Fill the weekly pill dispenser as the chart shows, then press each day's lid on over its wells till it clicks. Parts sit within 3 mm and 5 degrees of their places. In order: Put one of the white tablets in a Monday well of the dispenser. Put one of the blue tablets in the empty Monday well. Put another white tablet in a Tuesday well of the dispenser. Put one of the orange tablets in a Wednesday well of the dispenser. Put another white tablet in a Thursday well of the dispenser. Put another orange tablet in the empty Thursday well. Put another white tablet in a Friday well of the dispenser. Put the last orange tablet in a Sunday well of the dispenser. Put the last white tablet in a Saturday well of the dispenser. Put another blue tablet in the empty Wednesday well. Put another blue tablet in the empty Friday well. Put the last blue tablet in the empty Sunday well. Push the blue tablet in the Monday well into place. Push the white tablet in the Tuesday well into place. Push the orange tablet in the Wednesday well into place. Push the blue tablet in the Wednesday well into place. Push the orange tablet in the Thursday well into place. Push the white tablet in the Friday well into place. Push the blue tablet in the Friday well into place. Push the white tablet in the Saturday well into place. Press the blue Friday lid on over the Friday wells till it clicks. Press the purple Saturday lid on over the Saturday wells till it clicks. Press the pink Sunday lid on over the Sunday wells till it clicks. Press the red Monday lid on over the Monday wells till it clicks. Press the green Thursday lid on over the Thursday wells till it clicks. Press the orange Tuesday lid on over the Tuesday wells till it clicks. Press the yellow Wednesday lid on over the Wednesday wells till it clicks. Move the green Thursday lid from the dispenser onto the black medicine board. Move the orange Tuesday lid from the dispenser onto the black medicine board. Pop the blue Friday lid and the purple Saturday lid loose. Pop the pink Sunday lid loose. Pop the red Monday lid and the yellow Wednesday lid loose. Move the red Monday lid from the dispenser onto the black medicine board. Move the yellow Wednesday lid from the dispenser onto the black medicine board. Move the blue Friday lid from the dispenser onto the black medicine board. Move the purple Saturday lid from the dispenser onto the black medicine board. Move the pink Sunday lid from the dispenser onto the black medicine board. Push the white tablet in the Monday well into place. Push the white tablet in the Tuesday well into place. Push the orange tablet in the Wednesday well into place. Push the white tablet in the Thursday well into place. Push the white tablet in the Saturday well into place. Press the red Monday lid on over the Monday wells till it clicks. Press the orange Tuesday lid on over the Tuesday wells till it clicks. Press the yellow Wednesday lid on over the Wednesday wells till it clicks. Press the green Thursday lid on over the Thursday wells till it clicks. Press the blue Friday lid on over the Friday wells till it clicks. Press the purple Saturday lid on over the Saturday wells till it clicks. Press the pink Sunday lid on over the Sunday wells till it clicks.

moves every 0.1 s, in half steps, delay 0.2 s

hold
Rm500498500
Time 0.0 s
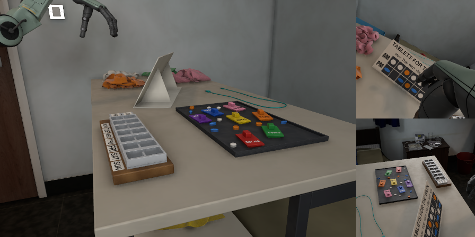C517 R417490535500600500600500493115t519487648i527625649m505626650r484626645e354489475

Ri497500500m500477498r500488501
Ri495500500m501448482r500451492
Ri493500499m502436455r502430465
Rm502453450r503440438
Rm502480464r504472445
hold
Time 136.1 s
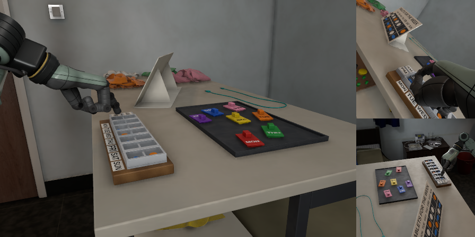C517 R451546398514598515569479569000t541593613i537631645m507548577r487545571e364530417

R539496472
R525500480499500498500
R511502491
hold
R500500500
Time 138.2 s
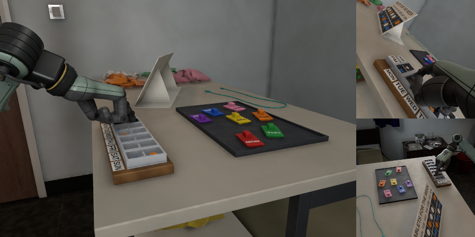C517 R458551395515598515569479569000t541593613i537632645m507548577r487545571e369530413

R505474486
R508482471
R512488460i500500499
R511490456
R509496463
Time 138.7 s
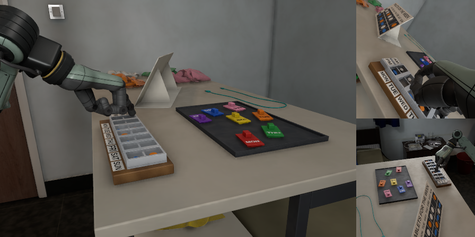C517 R460545389515598515569479569000t541593613i537631646m507548577r487545571e375530408

R506500475
R505502486
hold
hold
hold
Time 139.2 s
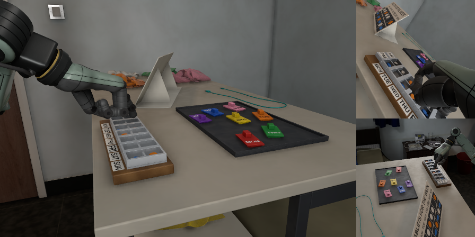C517 R461545383515598515569479569000t541593613i537631645m507548577r487545571e378530404

R501512504
R502526506
R501528504
R500524500
R500518500
R500510500
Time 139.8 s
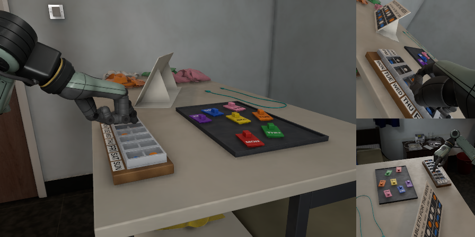C517 R462550384515598515569479569000t541593613i537631645m507548577r487545571e377530406

R501504502i500499501
R500502503
R501502504i500499501
R501502504
R501498502
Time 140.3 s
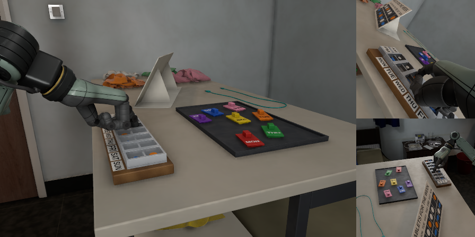C517 R462552384515598515569479569000t541593613i537633645m507548577r487545571e376530406

R501492502i500498501
R500480500i500498501
R497470500498502501500
R485474497498506501500i500500499
R471482495500512500500i500501499
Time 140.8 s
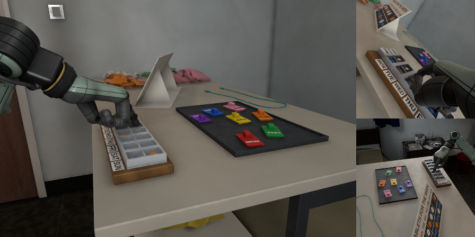C517 R462549385515598515569479569000t541593613i537631646m507548577r487545571e377530406

R458488495502516499500
R452492494500516500500
R461498495500514500500
R472502496500510500500
R486502498
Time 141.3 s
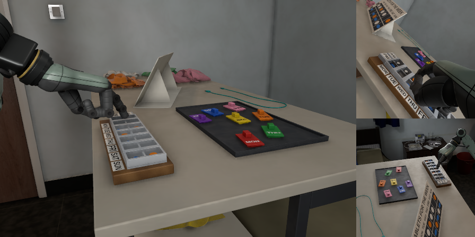C517 R452545383517598513577479560000t541593613i537632645m507548577r487545571e369530413

hold
hold
R503514500500500503500
R504526502
R503528500
